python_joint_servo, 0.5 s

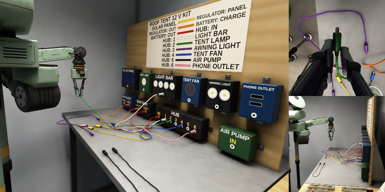R joints -114 105 74 108 -108 -100 -87, 471 382 170, 1 4 -100, 100 -2 0, 11. Torso joints 617. Base. Camera 172 -711 350, 58 80 -16, 81 -58 5
arm.servo_j([-1.982, 1.836, 1.285, 1.884, -1.879, -1.743, -1.517])
arm.gripper.move(0.011)
torso.move(0.617)
base.move(0.000, 0.000, 0.000)

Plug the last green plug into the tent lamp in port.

arm.servo_j([-1.903, 1.863, 1.118, 2.094, -2.003, -1.781, -1.344])
arm.gripper.move(0.007)
